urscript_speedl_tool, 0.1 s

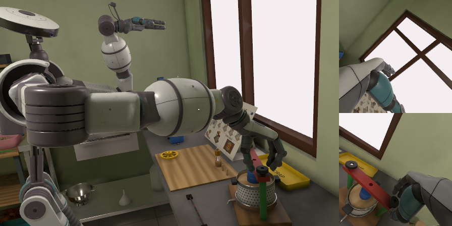R 248 408 782, 1 100 -1, 99 -1 12, 44, tips 21 26 153, 33 90 154, 9 90 154. L -54 -89 1429, 92 17 -36, -36 -3 -93, 119, tips 21 14 152, 30 -130 154, 6 -130 154. Base. Camera 631, -3 26 97, 99 11 0

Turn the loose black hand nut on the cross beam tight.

speedl(in_tool([0.000, -0.005, 0.001, 0.02, -0.01, -1.13]), a=5) # right
rq_move(162) # right
set_thumb([0.000, 0.000, 0.000]) # right
set_index([0.000, 0.000, 0.000]) # right
set_middle([0.000, 0.000, 0.000]) # right
speedl(in_tool([0.000, 0.000, 0.000, 0.00, 0.00, 0.00]), a=5) # left
rq_move(0) # left
set_thumb([0.000, 0.000, 0.000]) # left
set_index([0.000, 0.000, 0.000]) # left
set_middle([0.000, 0.000, 0.000]) # left
set_base([0.000, 0.000, 0.00])
